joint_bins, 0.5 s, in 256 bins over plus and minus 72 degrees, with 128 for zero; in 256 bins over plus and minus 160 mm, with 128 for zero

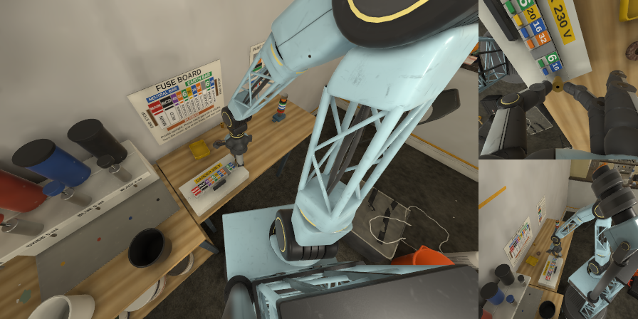R joints 5 10 27 138 -8 33 22, 444 139 103, 0 0 -100, 100 10 0, 20, tips 0 -23 175, 30 102 174, 0 19 178, -30 94 176. Torso joints 468. Camera 10 193 757, 55 -8 -83, -15 -99 0

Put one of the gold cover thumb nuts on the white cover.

114 127 113 128 133 127 207 8 128 128 128 128 128 128 128 128 128 128 128 128 128
